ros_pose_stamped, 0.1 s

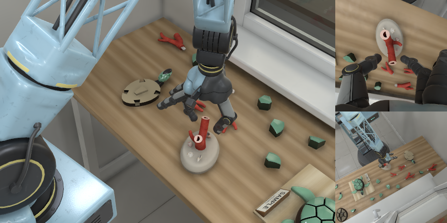R 588 -24 106, 0 0 -100, -8 100 0, 51, tips 0 -38 175, 30 123 158, 0 36 178, -30 124 157. Base. Camera -104 -457 945, 55 45 -71, 64 -77 1
pose: {position: {x: 0.5883, y: -0.0245, z: 0.1061}, orientation: {x: -0.040, y: 0.999, z: -0.002, w: 0.001}}
gripper: {position: 0.0511}
thumb: {thumb_x: 0.0000, thumb_y: -0.0382, thumb_z: 0.1754}
index: {index_x: 0.0303, index_y: 0.1231, index_z: 0.1585}
middle: {middle_x: 0.0000, middle_y: 0.0361, middle_z: 0.1776}
ring: {ring_x: -0.0303, ring_y: 0.1243, ring_z: 0.1570}
base: {forward: 0.0000, left: 0.0000, turn_left: 0.000}

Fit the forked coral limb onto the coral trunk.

pose: {position: {x: 0.5850, y: -0.0145, z: 0.1386}, orientation: {x: -0.074, y: 0.997, z: -0.002, w: 0.001}}
gripper: {position: 0.0517}
thumb: {thumb_x: 0.0000, thumb_y: -0.0384, thumb_z: 0.1753}
index: {index_x: 0.0303, index_y: 0.1252, index_z: 0.1568}
middle: {middle_x: 0.0000, middle_y: 0.0363, middle_z: 0.1775}
ring: {ring_x: -0.0303, ring_y: 0.1243, ring_z: 0.1569}
base: {forward: 0.0001, left: 0.0000, turn_left: 0.000}
